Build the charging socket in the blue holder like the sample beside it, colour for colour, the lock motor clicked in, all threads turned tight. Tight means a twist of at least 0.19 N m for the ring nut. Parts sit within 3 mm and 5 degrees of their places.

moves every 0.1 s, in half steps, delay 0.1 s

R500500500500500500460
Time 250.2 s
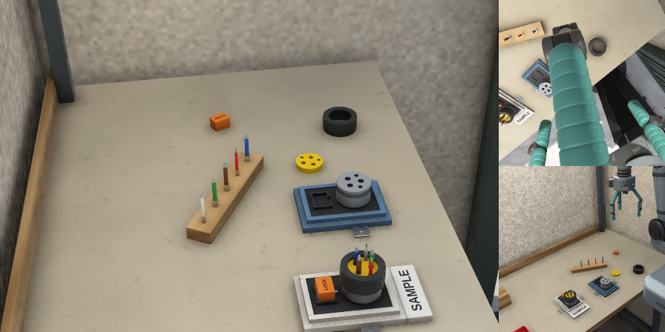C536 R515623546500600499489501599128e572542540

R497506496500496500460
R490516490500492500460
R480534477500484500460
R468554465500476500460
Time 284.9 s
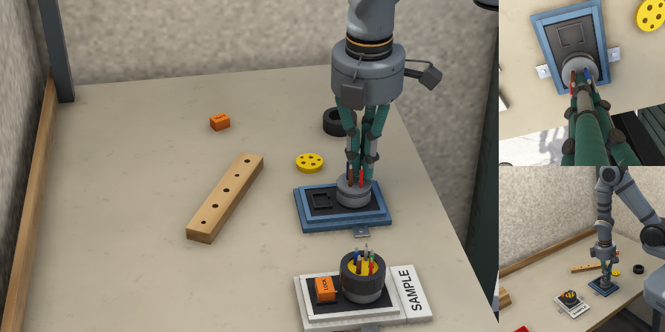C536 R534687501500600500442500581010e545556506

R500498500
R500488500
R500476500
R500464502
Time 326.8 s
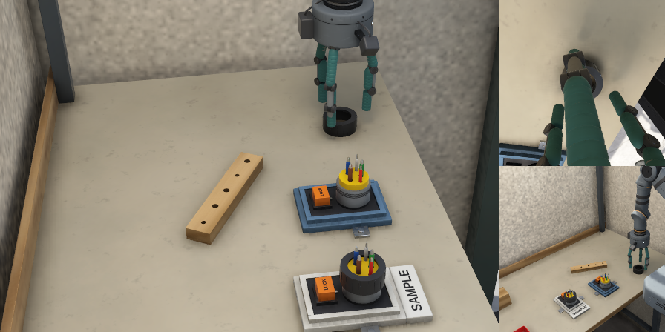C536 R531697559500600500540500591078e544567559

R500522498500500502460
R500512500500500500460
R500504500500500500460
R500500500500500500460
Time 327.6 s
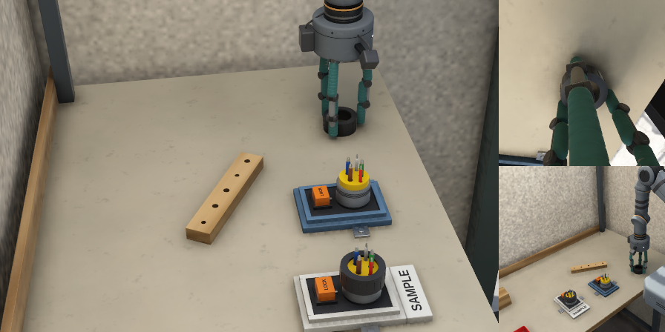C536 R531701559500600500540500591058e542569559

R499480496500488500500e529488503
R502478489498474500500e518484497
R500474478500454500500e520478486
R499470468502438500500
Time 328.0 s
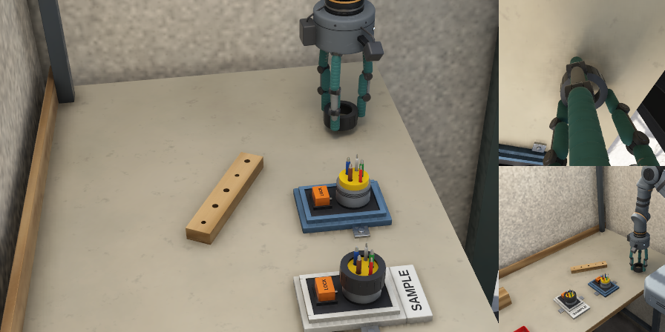C536 R531697557500600500528501596057e548566558

R499464458500430500500
R502464451500428498500
R499466447500426498500
R499468445500426500500
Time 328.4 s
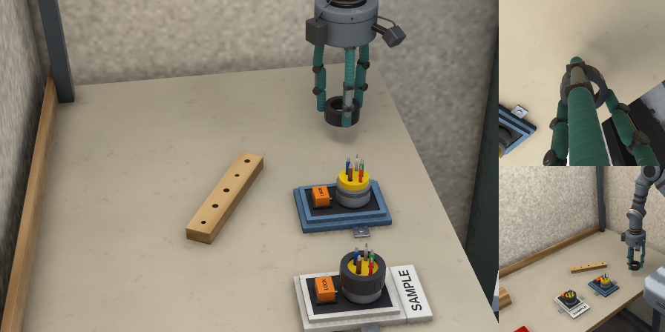C536 R531689548500600500475500597057e552560552

R500468443500426500500
R500470441500428500500
R498472441500428498500
R498474441500426498500
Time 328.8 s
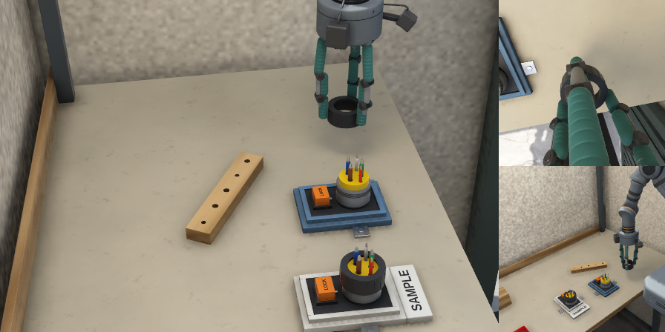C536 R531682535499600500428500570057e556556545

R498474441500426500500
R500476441500428500500
R500478439500428500500
R500480439500428500500
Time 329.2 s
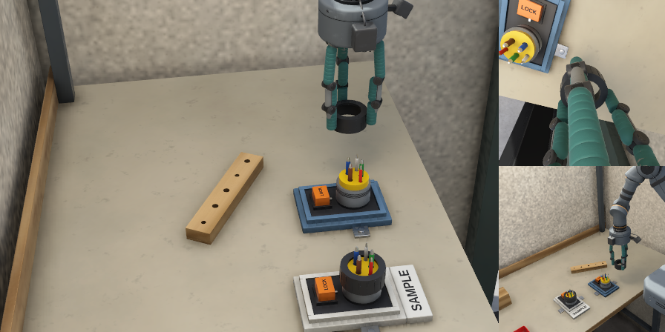C536 R531677523500600500402500522057e558554538

R500482439500426500500
R500484439500426500500
R500492441500428500500
R499500447500428500500
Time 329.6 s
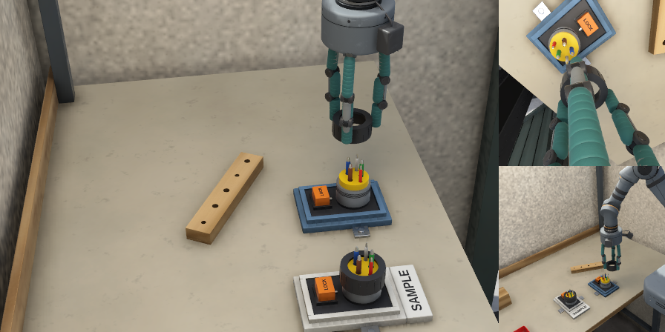C536 R531673509499600500405499467057e559553530

R499508460500428498500
R499514472498432498500
R500516486498446500500e494514491
R499512496500464502500e499510496
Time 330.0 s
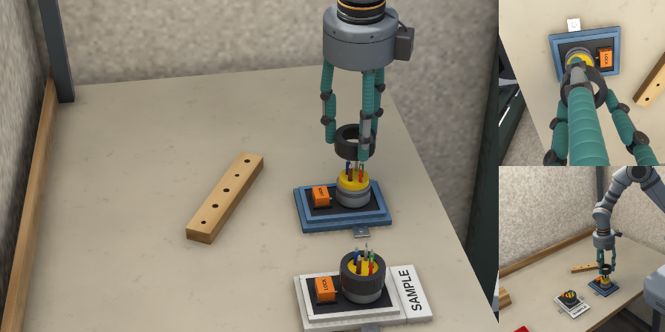C536 R531675502500600500434500425057e557556525

R502504502500482500500
R500500500
hold
hold
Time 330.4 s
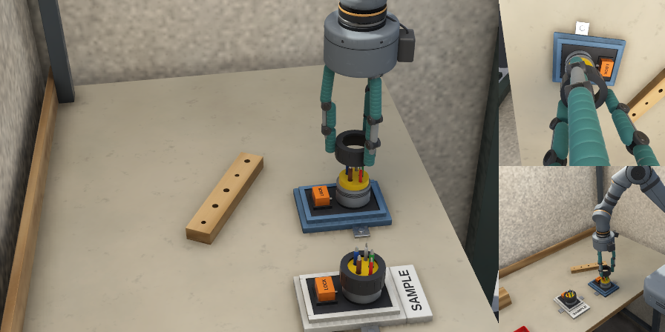C536 R531676501500600500443500418057e557556525

R500514500
R500528500
R500536500
R500536500
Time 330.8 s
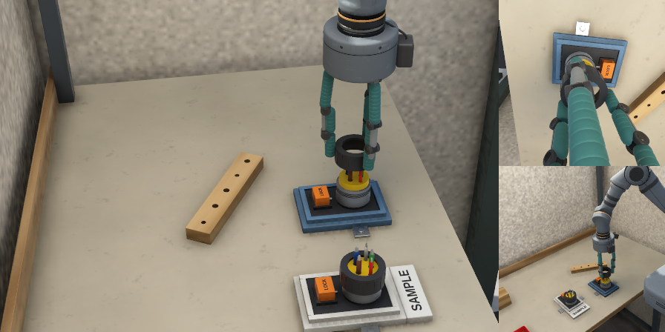C536 R531680501500600500443500418057e555559523

R500534500
R500530500
R500524500
R500520500
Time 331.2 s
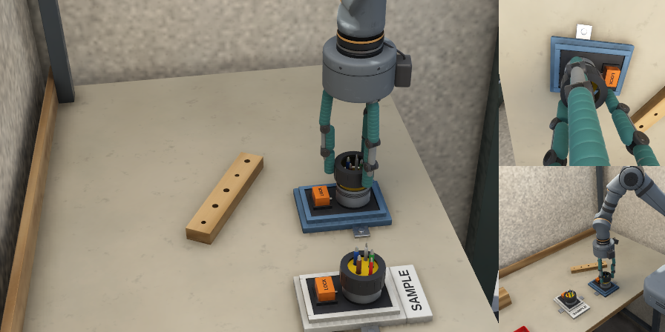C536 R531687501500600500443500418057e552563520

R500516500
R500512500500506500500
R500506500500542500500
R500506500500582500500
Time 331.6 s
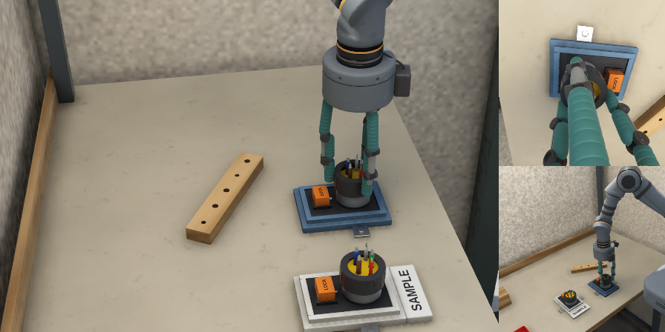C536 R531690501500600500439500421057e551565520

R500506500500602500500
R500506500500606500500
R500506500500606500500
R500506500500606500500e500506500
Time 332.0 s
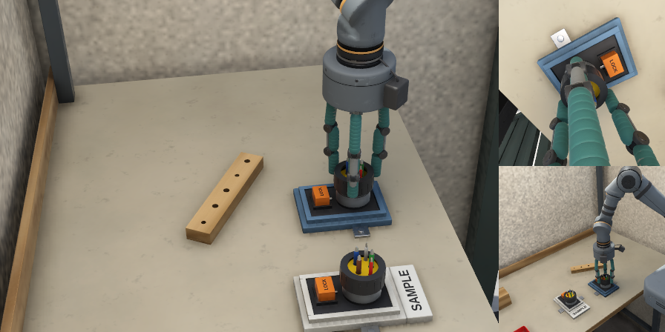C536 R531690501500600500402500483057e551565520

R500506500500606500500
R500506500500604500500
R500506500500604500500
R500506500500606500500
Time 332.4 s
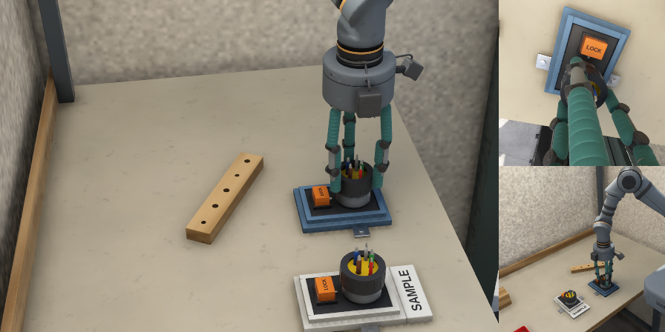C536 R531690501500600500417500556057e551565520

R500506500500606500500e503510504
R500506500500606500500
R500506500500606500500
R500506500500606500500
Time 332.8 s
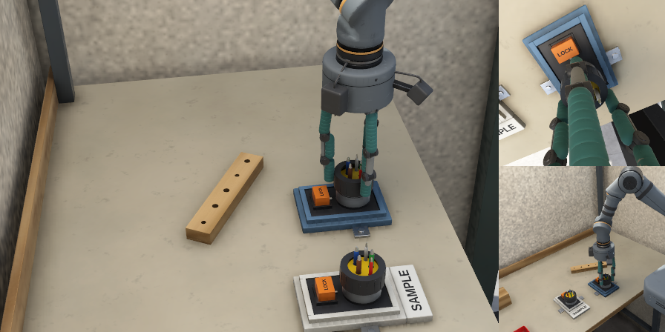C536 R530690501500600500481500598057e552566521

R500506500500606500500
R500506500500606500500
R500506500500606500500
R500506500500604500500
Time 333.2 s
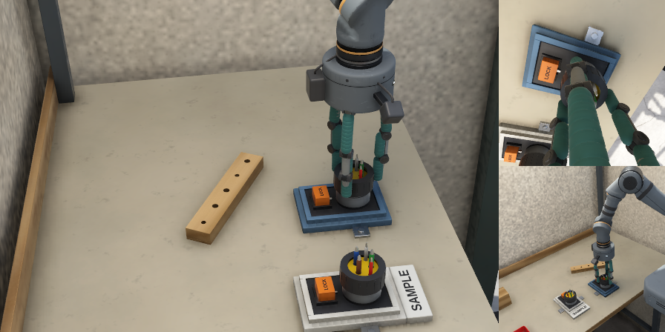C536 R530690501500600500555500583057e552566521

R502506500500604500500
R502506500500606500500
R500506500500606500500
R500506500500606500500
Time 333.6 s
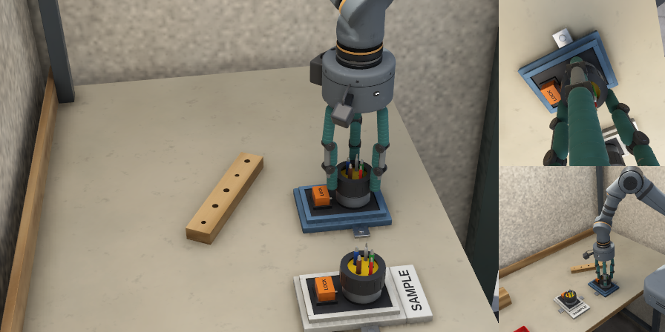C536 R530690501500600500598500521057e552566521

R500506500500606500500
R500506500500598500500e505506505
R500506500500562500500
R500506500500524500500
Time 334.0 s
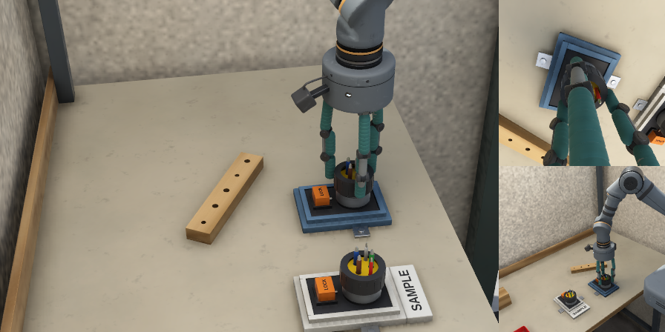C536 R530690501500600500587500451057e553567522

hold
hold
R500502500500498500511
R500500500500490500500
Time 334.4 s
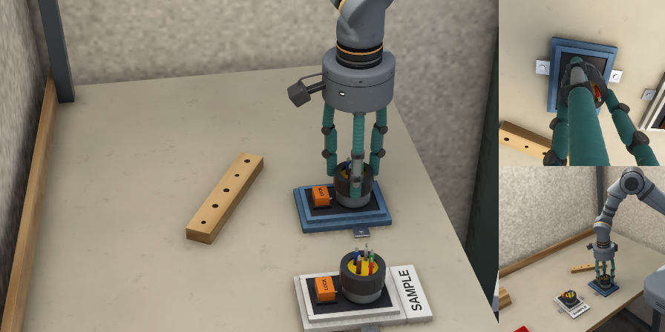C536 R531690501500600500585500447058e553567522

R500500500500452500500
R502498500500414500500
R502498500500396500500
R500500500500392500500
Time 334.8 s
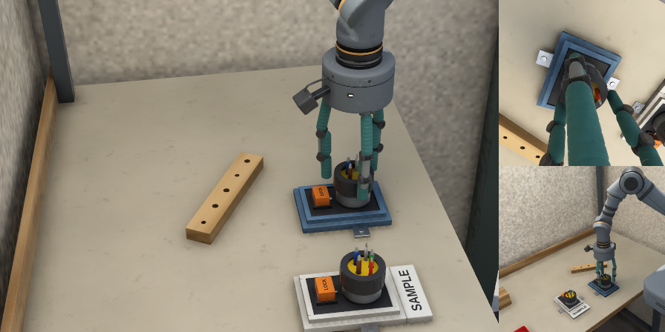C536 R531690501500600500599500488069e553566521

R498500500500392500500
R498500500500392500500
R500500500500392500500
R500500500500392500500
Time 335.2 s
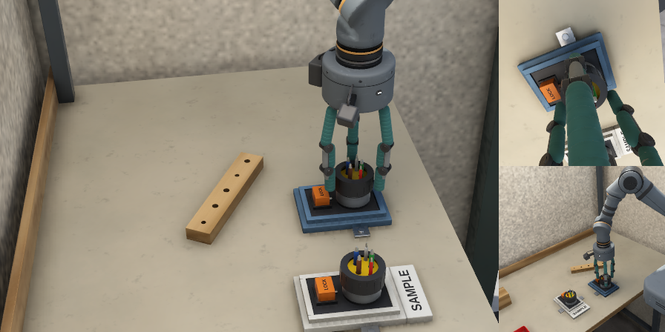C536 R530690501500600500577500563069e552565521

R500500500500392500500
R500500500500392500500
R500500500500392500500
R500500500500394500500e503500504
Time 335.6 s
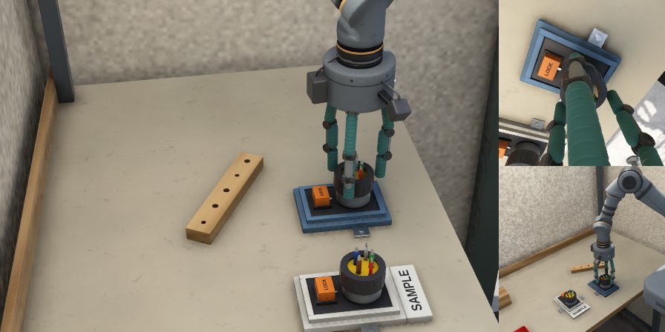C536 R531690501500600500508500600069e552565520

R500500500502394500500
R500500502502392500500
R500502500500392500500
R500502500500392500500
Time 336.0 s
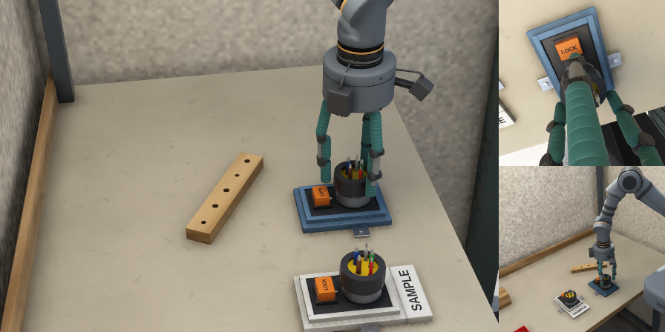C536 R531690501500600500434500575069e552565520

R500500500500392500500
R500500500500392500500
R500500500502392500500
R500500500502392500500e500502498
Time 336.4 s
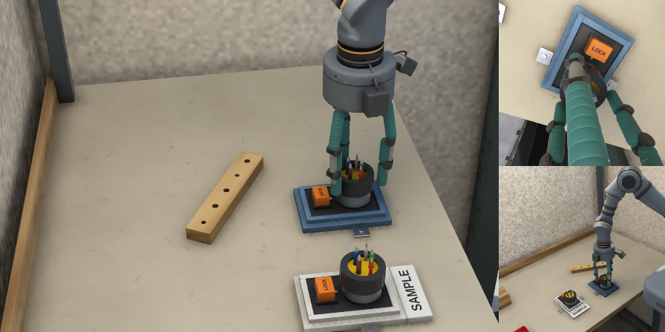C536 R531690501500600500400500504069e551565520

R500500500502394500500
R500500500500394500500
R500500500500392500500
R500500500500398500484
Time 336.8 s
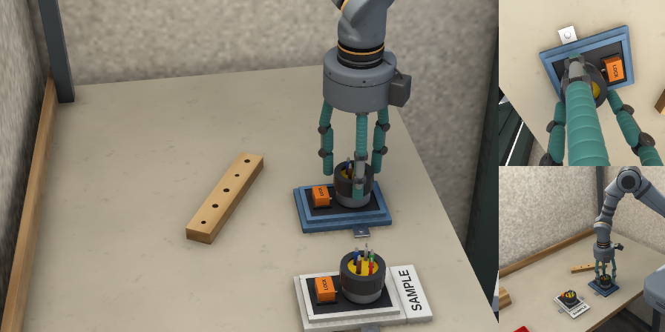C536 R531690501500600500427499431069e551564519

R500500500502436500500
R500500500502484500500
R500500498500540500500
R500500500498584500500e503506508
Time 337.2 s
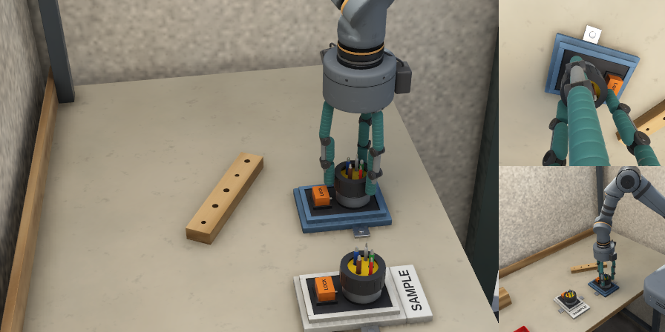C536 R531690501500600500454500411059e551564519

R500500500498604500500
R500500500500608500500
R500500500500608500500
R500500500500608500500
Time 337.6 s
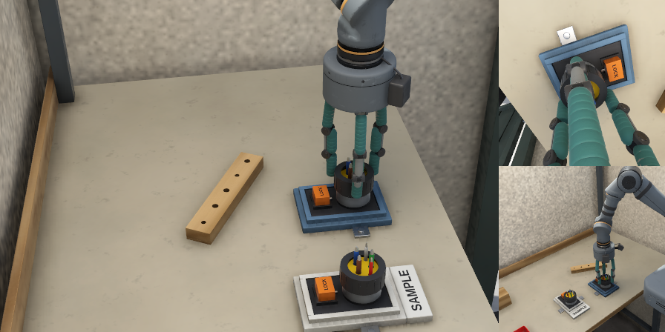C536 R531690501500600501405500467058e551565520

R500500500498608500500
R500500500498608502500
R500500500500608502500
R500500500500608500500
